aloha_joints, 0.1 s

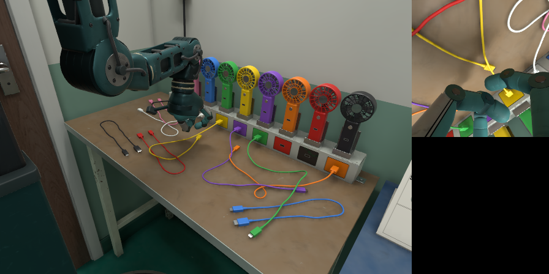R joints -14 -5 97 -2 -106 -8, 374 78 60, 40 16 -90, 84 33 44, 22, tips 0 27 110, 13 8 136, -14 8 137. Torso joints 831. Base. Camera -111 -419 439, 64 58 -50, 68 -73 1
[-0.242, -0.088, 1.701, -0.031, -1.859, -0.139, 0.15, 0.000, 0.027, 0.110, 0.013, 0.008, 0.136, -0.014, 0.008, 0.137, 0.831, 0.000, 0.000, 0.000]

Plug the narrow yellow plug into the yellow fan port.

[-0.242, -0.086, 1.691, -0.031, -1.851, -0.139, 0.16, 0.000, 0.029, 0.106, 0.013, 0.008, 0.136, -0.014, 0.007, 0.137, 0.831, 0.000, 0.000, 0.000]
